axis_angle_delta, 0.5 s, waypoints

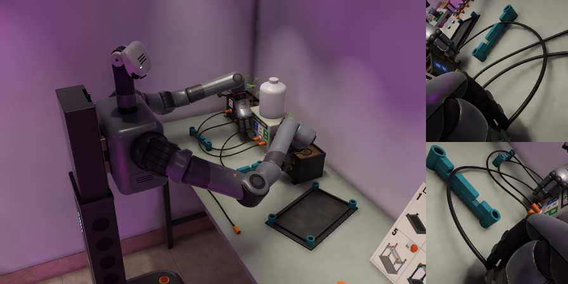R 624 -79 60, 13 0 -99, -16 99 -3, 6, tips 19 39 122, 25 61 125, 6 60 125, -14 43 56. L 629 273 59, 13 1 -99, 20 98 3, 7, tips 18 -35 123, 24 -58 125, 6 -59 125, -14 -43 57. Base. Camera -247 -1311 1060, 36 78 -51, 91 -42 -1

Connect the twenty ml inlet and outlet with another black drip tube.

right position: 1.0 -0.2 -0.2; rotation: -0.27 -0.93 0.26 0.8; gripper: 0.0; thumb: 0.2 2.5 -1.2; index: -0.1 -1.5 -0.6; middle: 0.0 -1.5 -0.8; ring: 0.0 -0.1 0.1
left position: 0.8 0.0 -0.1; rotation: -0.36 -0.68 -0.64 0.8; gripper: 0.0; thumb: 0.3 -3.0 -1.4; index: -0.1 1.7 -0.7; middle: 0.0 1.6 -0.8; ring: 0.0 0.0 0.0
base: 0.0 0.0 0.0
